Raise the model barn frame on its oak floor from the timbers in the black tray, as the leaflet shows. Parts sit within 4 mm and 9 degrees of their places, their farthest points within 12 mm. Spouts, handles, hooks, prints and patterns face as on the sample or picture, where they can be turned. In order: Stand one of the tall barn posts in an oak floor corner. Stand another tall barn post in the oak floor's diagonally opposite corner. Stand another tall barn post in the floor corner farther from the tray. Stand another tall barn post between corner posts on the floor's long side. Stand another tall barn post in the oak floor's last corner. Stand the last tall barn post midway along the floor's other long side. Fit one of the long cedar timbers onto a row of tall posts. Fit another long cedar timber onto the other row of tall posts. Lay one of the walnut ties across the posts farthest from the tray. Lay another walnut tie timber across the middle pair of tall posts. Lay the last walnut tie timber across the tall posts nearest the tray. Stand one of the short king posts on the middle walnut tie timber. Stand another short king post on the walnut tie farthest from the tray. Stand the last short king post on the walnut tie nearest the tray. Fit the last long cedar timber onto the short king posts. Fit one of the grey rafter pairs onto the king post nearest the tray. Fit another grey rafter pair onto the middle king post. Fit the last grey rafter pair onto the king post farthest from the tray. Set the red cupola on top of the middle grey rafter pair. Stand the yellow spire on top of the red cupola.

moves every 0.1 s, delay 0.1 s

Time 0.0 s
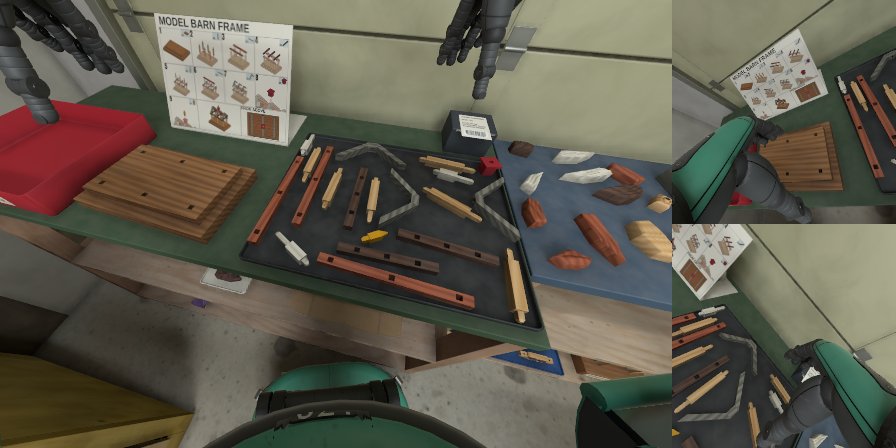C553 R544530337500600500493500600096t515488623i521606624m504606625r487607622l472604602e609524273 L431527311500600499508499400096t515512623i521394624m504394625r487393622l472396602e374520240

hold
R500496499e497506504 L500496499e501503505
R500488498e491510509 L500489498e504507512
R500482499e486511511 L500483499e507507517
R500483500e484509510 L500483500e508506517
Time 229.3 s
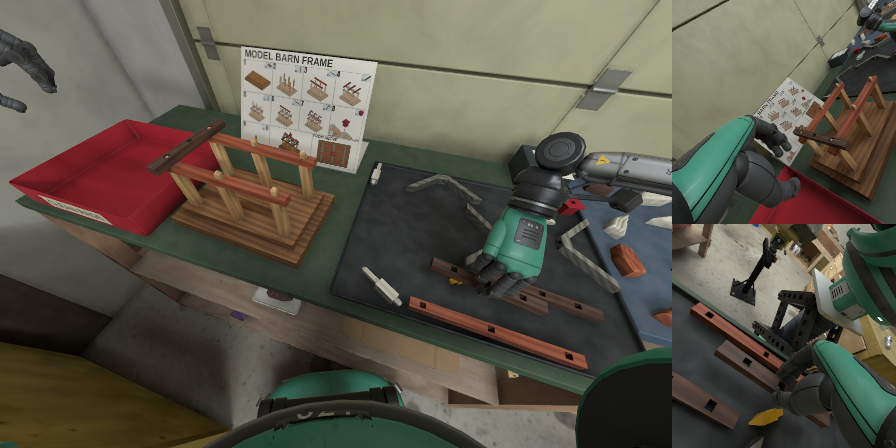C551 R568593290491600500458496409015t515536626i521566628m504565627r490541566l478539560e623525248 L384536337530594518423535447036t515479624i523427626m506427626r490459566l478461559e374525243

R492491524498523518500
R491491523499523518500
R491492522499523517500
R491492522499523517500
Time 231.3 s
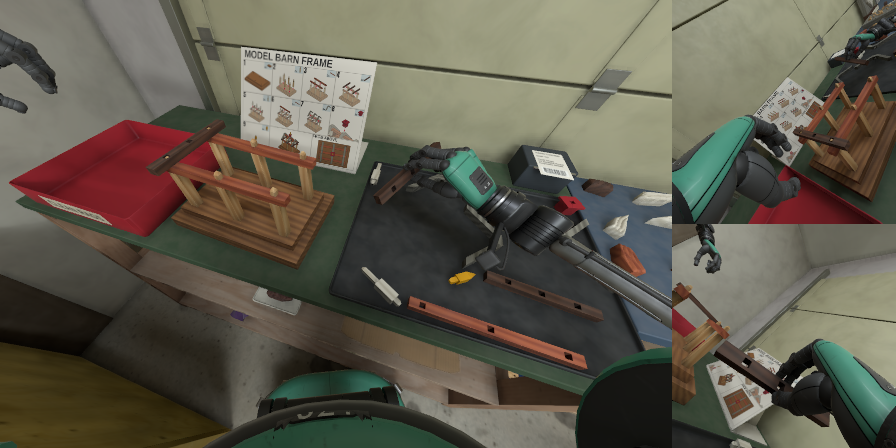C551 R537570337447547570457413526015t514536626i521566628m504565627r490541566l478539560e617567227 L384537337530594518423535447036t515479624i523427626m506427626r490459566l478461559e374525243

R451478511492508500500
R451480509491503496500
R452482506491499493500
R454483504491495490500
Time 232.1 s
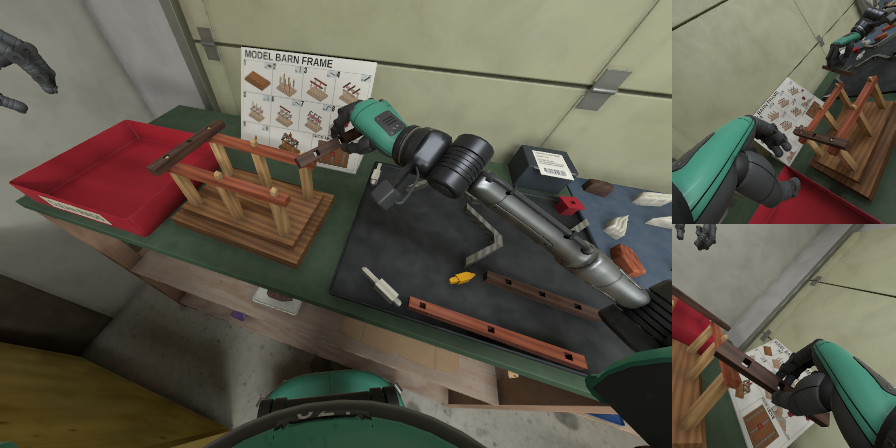C551 R501559344460571558448430550015t514536626i521566628m504565627r490541566l478539560e601572265 L384537337530594518423535447036t515479624i523427626m506427626r490459566l478461559e374525243

R445488500486483481500
R445490499486483481500
R445493499486483481500
R445495500486483482500
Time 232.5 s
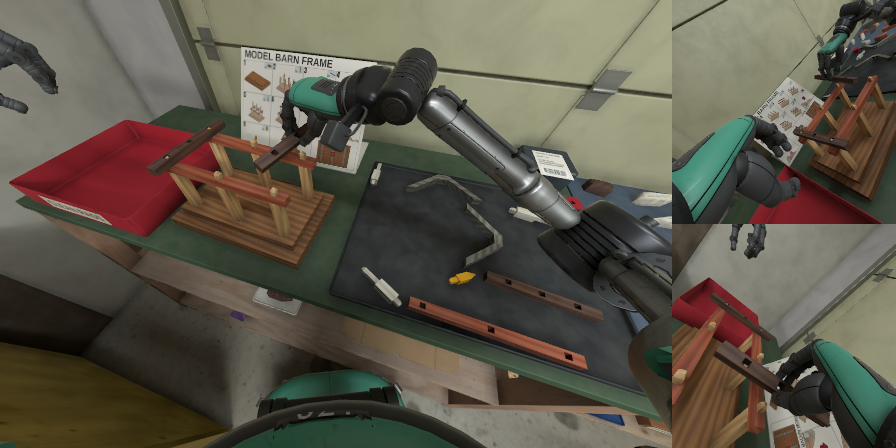C551 R479556344470589533423457547015t514536626i521566628m504565627r490541566l478539560e583560288 L384537337530594518423535447036t515479624i523427626m506427626r490459566l478461559e374525243

R446498500487483482500
R449502501487484483500
R457505500490487486500
R468506500493491490500
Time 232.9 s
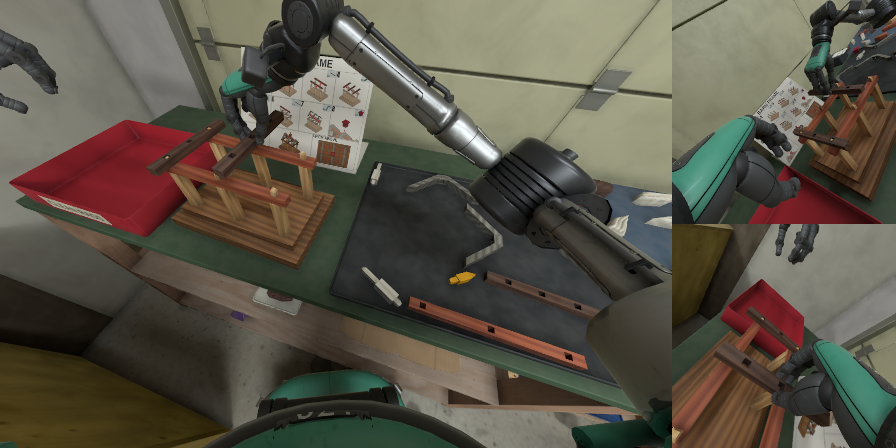C551 R458556343489599509407487533015t514536626i521566628m504565627r490541566l478539560e555546299 L384537337530594518423535447036t515479624i523427626m506427626r490459566l478461559e374525243

R484504500496495495500
hold
R501499501
R501499501501501500500
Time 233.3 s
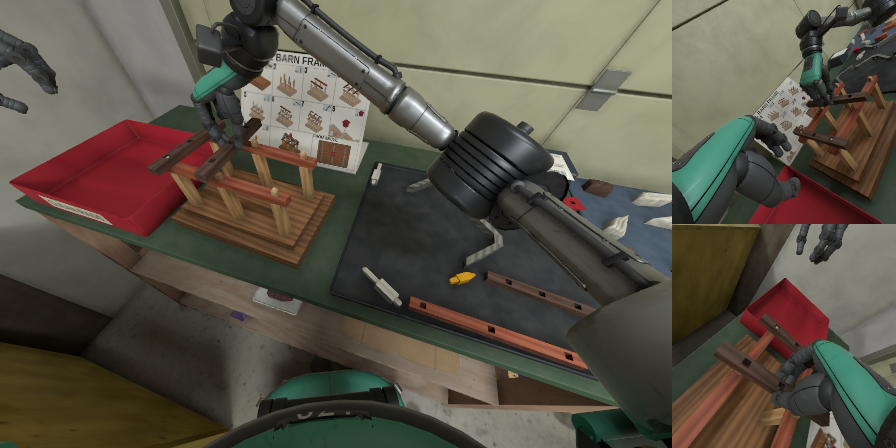C551 R450558343499600500403499525015t514536626i521566628m504565627r490541566l478539560e542540300 L384537337530594518423535447036t515479624i523427626m506427626r490459566l478461559e374525243

hold
hold
hold
R500500500500502501500
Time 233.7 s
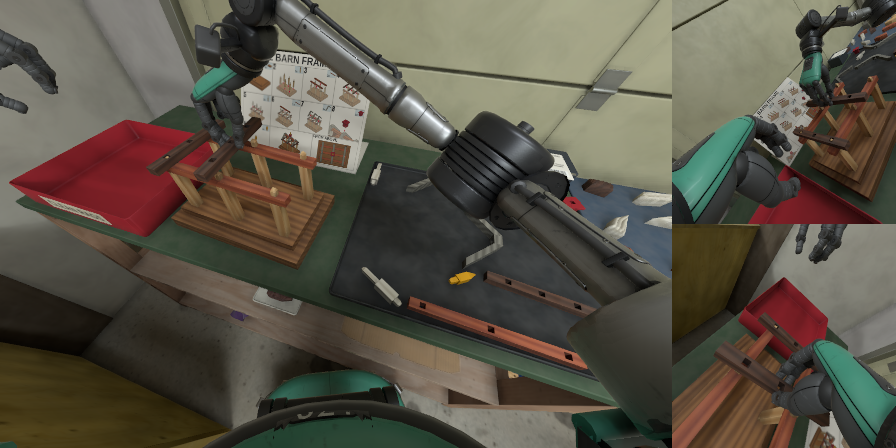C551 R450558343499600501403498526015t514536626i521566628m504565627r490541566l478539560e542540300 L384537337530594518423535447036t515479624i523427626m506427626r490459566l478461559e374525243

R500502499500503501500
R500504499500505500500
R500505499500506500500
R500505499501505500500
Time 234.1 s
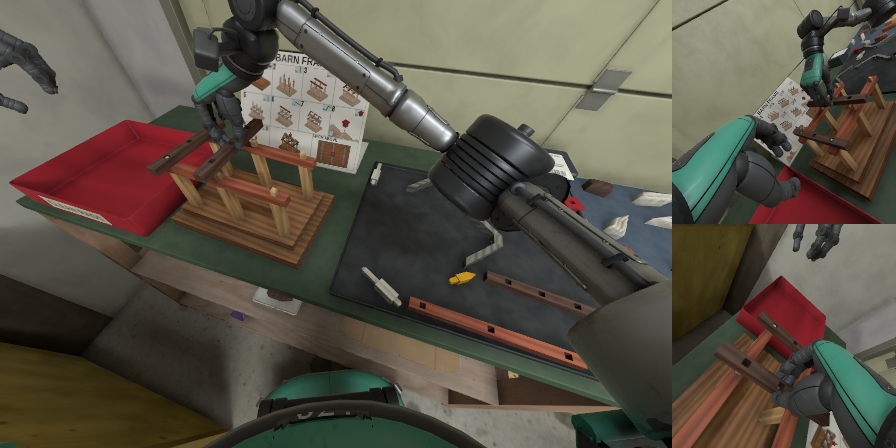C551 R450559343498600501404498530015t514536626i521566628m504565627r490541566l478539560e543541299 L384537337530594518423535447036t515479624i523427626m506427626r490459566l478461559e374525243

R500505499501503500500
R500505500
R500505500
R500504500
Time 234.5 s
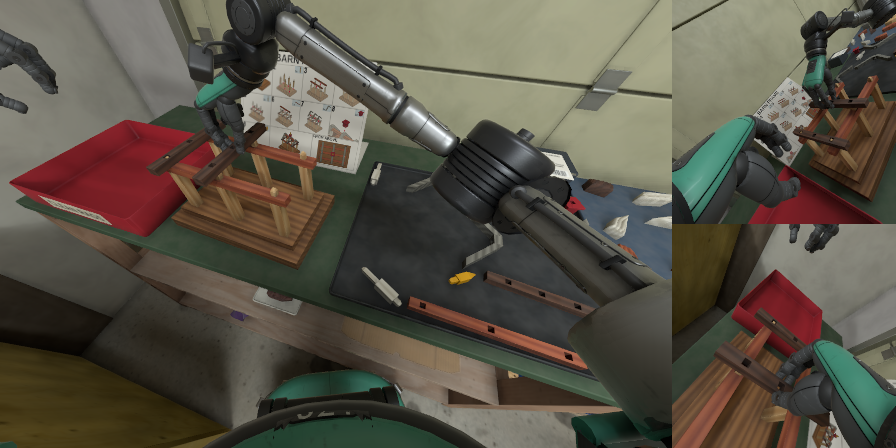C551 R450561343498600502406498534015t514536626i521566628m504565627r490541566l478539560e544543299 L384537337530594518423535447036t515479624i523427626m506427626r490459566l478461559e374525243

R500502500
R500501500
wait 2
R500501500
R501502500
R501504500500501500500
R501506500
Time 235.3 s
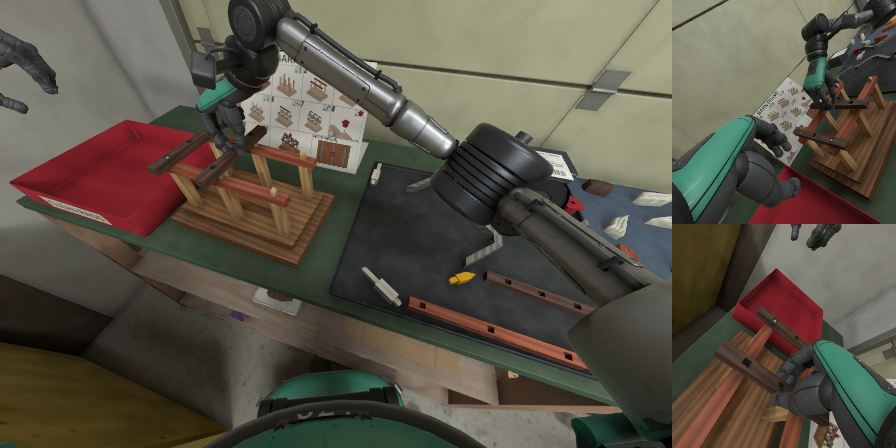C551 R450562343498600502406497534015t514536626i521566628m504565627r490541566l478539560e544543299 L384537337530594518423535447036t515479624i523427626m506427626r490459566l478461559e374525243

R501508500500501500500
R501510500
R501511501
R500499501
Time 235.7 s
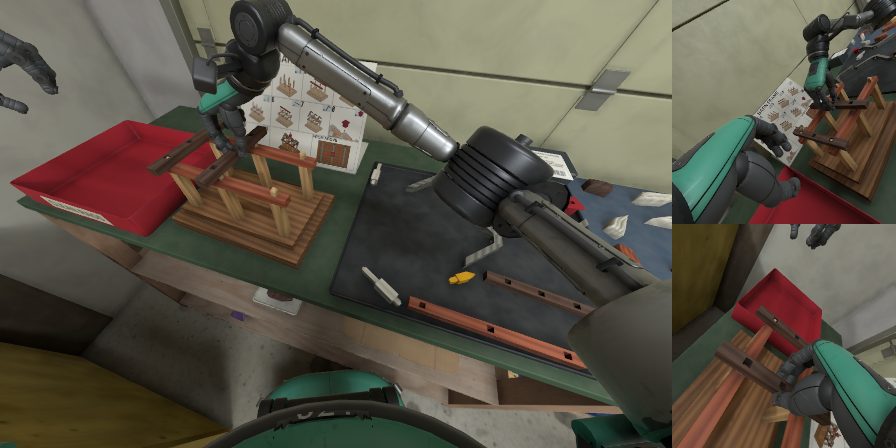C551 R450563343497600503407497535015t512536626i521566628m505565627r490541566l478539560e544544300 L384537337530594519423535447036t515479624i523427626m506427626r490459566l478461559e374525243

hold
hold
R501499500
hold
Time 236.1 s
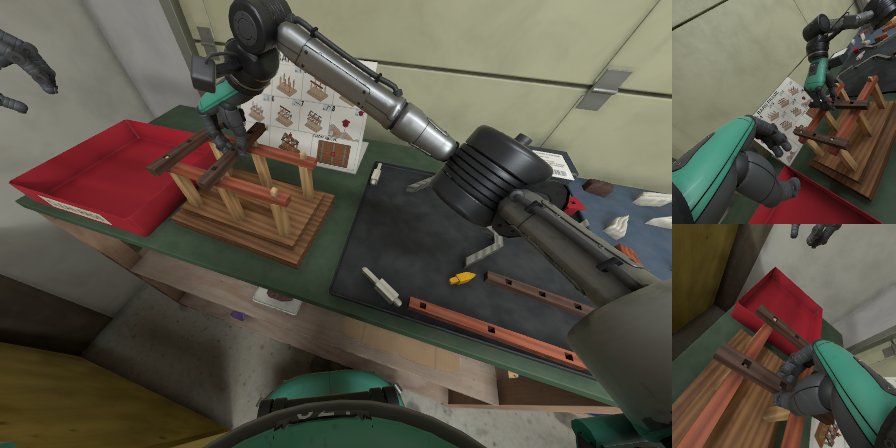C551 R450563343498600502407497535015t512536626i521565628m505565627r490541566l478539560e544544299 L384537337530594518423535447036t515479624i523427626m506427626r490459566l478461559e374525243

hold
Rt499503499i500495499m500491497
Rt500501500i500499500m500498500
Rt500499500i500501500m500501500
Ri500502500m500503500
R501500500t500500499i499503500m500503500
Rt500499500i499503500m500503500
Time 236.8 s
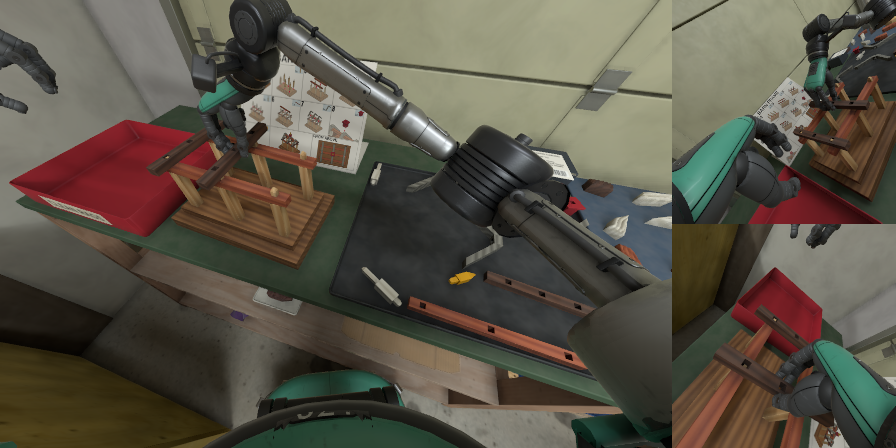C551 R450563343498600502407497536019t512533626i522566628m505566628r490541566l478539560e544544299 L384537337530594518423535447036t515479624i523427626m506427626r490459566l478461559e374525243

Rt501492499i500505499m500505499
Rt502489498i501506498m501508498
Rt502489498i502506498m501508498
Rt502493499i502502499m501504499
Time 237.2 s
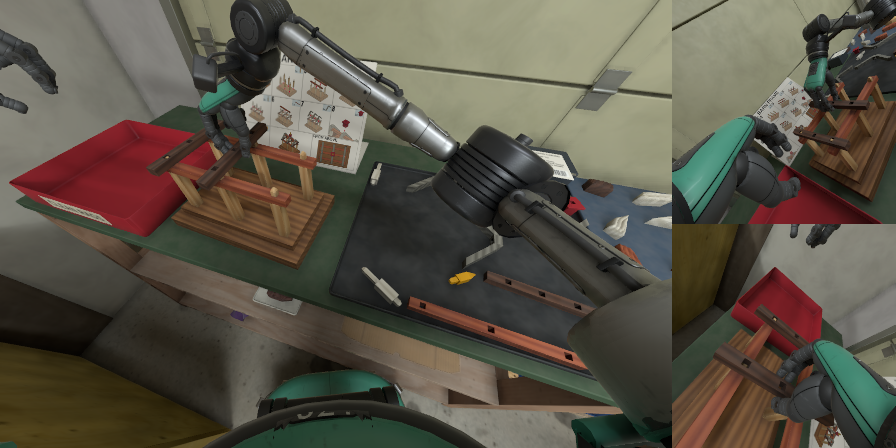C551 R450563343498600502407497536029t513527625i521571627m505572627r490541566l478539560e544544299 L384537337530594518423535447036t515479624i523427626m506427626r490459566l478461559e374525243

Rt501497500m501499500
Rt501500500i501498500m501496500
hold
hold
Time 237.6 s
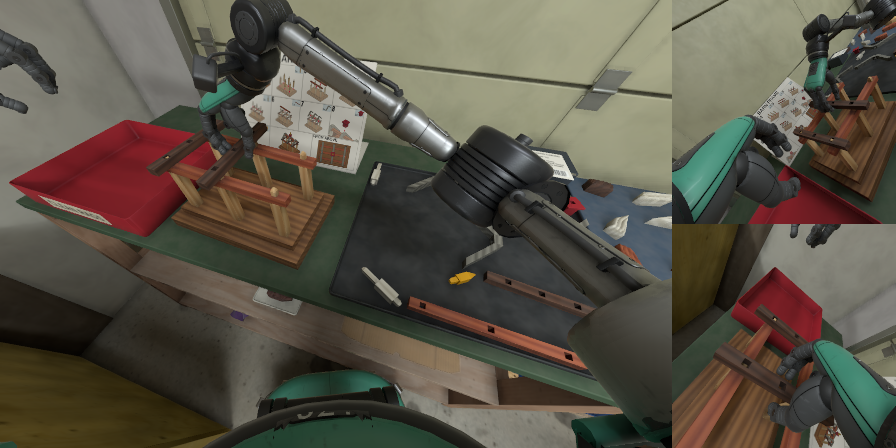C551 R450563343498600502407497536038t514521624i523573626m506574626r490541566l478539560e544544299 L384537337530594518423535447036t515479624i523427626m506427626r490459566l478461559e374525243

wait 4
R500498500
R500492500
R501485500500501500500
R502479501501504501500
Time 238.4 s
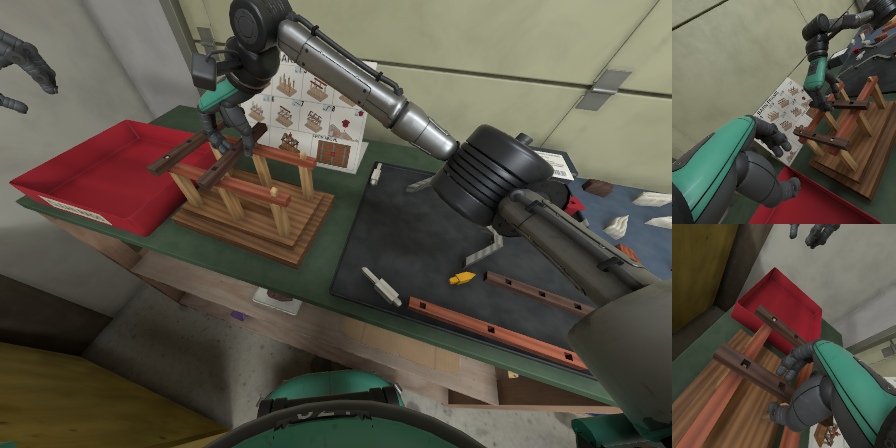C551 R450562343498600502407497536036t515521624i524572626m507572626r490541566l478539560e544543299 L384537337530594518423535447036t515479624i523427626m506427626r490459566l478461559e374525243

R503478503503509503500
R505484507505516507500
R508493510507522509500
R509499510507524509500
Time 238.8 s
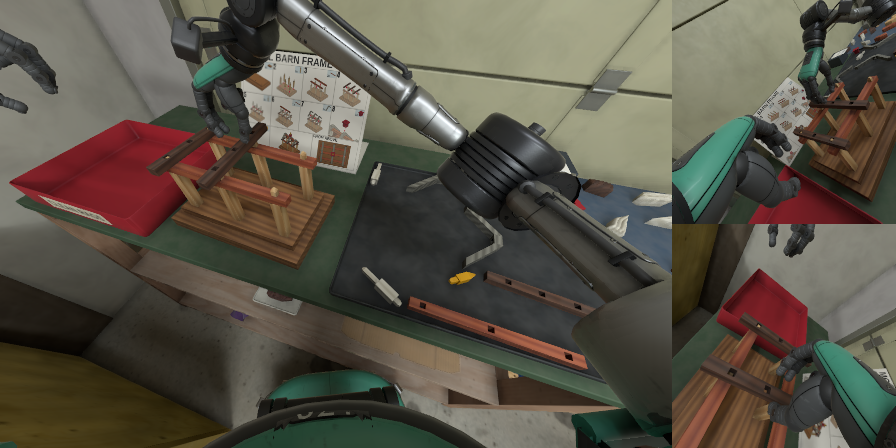C551 R451554345494600507412491547036t515521624i524572626m507572626r490541566l478539560e546541300 L384537337530594518423535447036t515479624i523427626m506427626r490459566l478461559e374525243

R508501510508524509500
R507502510508524510500
R506504510507523509500
R505506507505519507500
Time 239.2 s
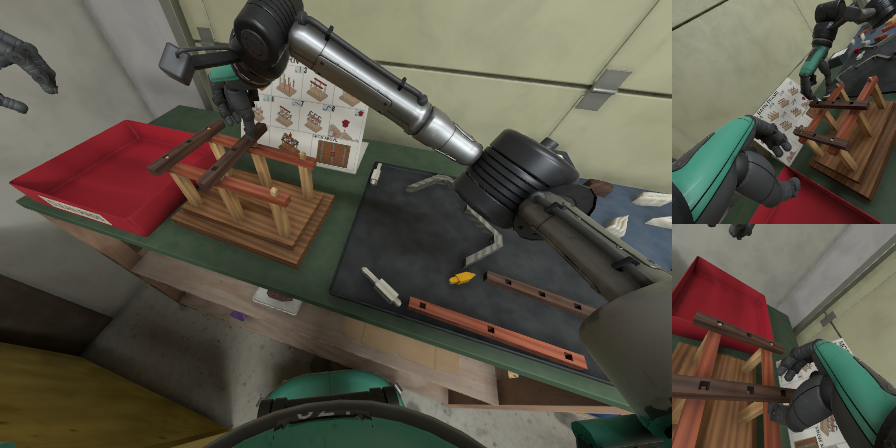C551 R454554350485597521435474571036t515521624i524572626m507572626r490541566l478539560e553546300 L384537337530594518423535447036t515479624i523427626m506427626r490459566l478461559e374525243

R504506505504514505500
R502504503
R501501501501502501500
hold
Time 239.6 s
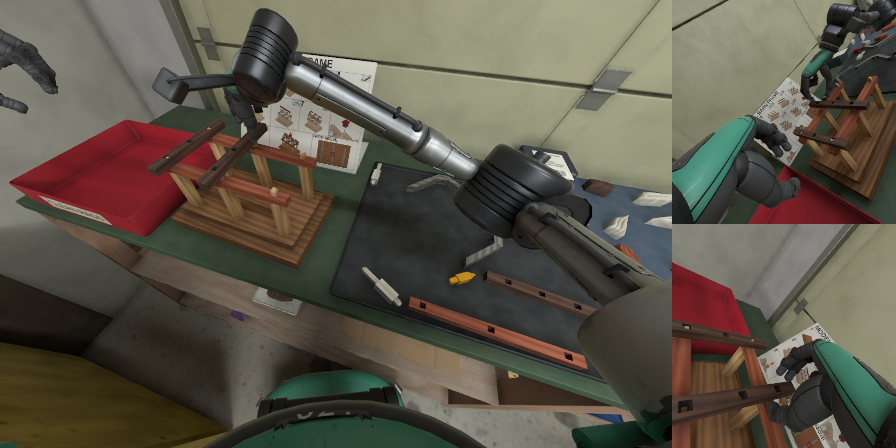C551 R456556353483594530453466581036t515521624i524572626m507572626r490541566l478539560e554549299 L384537337530594518423535447036t515479624i523427626m506427626r490459566l478461559e374525243

hold
R500500500t500503500i500495500m500495500
Rt500504500i500494500m500494500e501496501
R500501500t500504500i500494500m500494500
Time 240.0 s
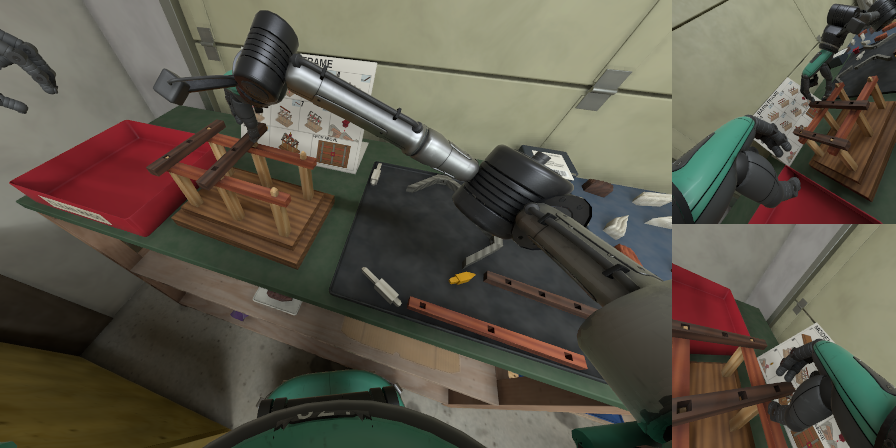C551 R456556353483594530453465581033t515522624i524570626m507570626r490541566l478539560e554549299 L384537337530594518423535447036t515479624i523427626m506427626r490459566l478461559e374525243

R500501500t500504500i500494500m500494500
R500502499t500504500i500494500m500494500
R500501499t500504500i500494500m500494500
R500501499t500504500i500494500m500494500
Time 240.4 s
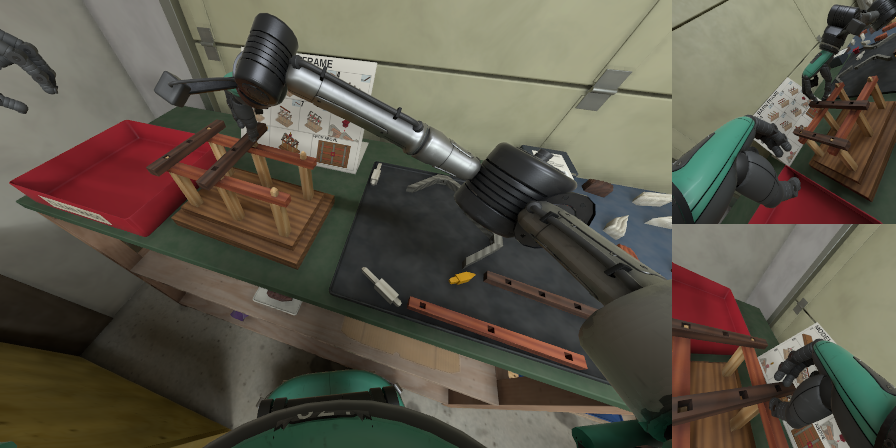C551 R456557353483594530453465581020t515527624i524562626m507562626r490541566l478539560e554549299 L384537337530594518423535447036t515479624i523427626m506427626r490459566l478461559e374525243

R500502499t500504500i500494500m500494500
Rt500504500i500494500m500494500
R500501500t500505500i500494499m500494499
R500501500t500505500i500494499m500494499
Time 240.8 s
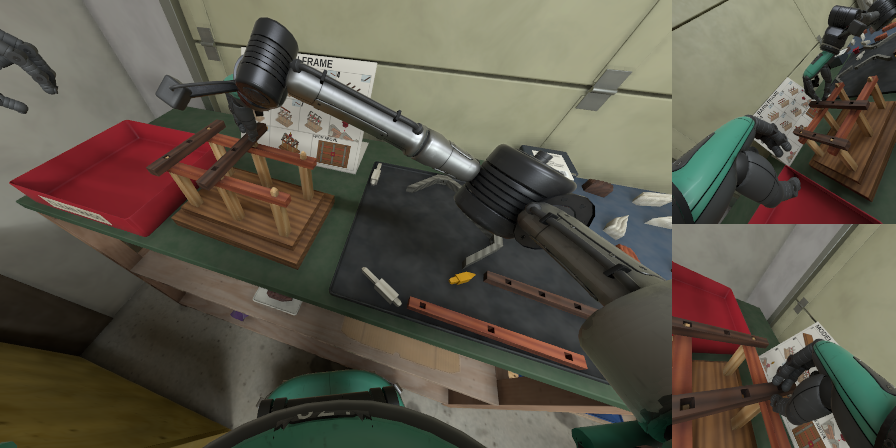C551 R456557352483594530453465581009t515532624i524555626m507555626r490541566l478539560e554549299 L384537337530594518423535447036t515479624i523427626m506427626r490459566l478461559e374525243

Rt500505500i500496500
R500501499t500505500m500498500
Rt500505500i500499500
R500501499t500505500
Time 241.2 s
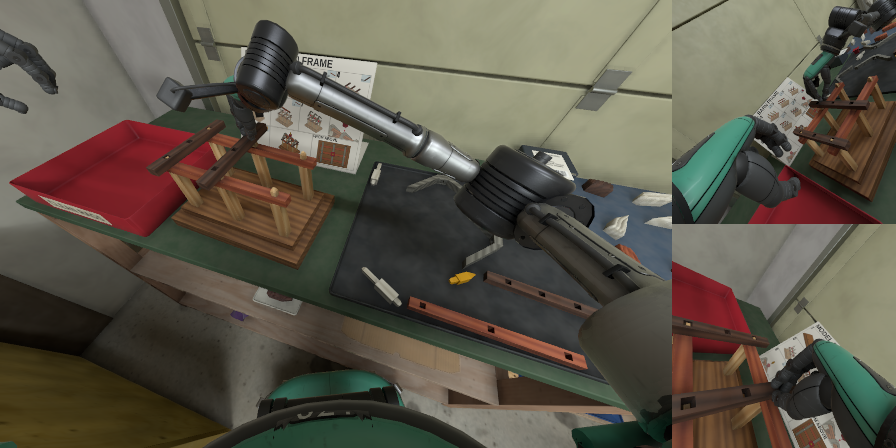C551 R456558352483594530453465581000t515538624i524551626m507550625r490541566l478539560e554549299 L384537337530594518423535447036t515479624i523427626m506427626r490459566l478461559e374525243

R500502500t500505500
R500503500t500506498i499497499m499497499r500500499
R500504500t501513495i498493497m499494497r500500497l501500497
R500506500t501514494i498492497m499493496
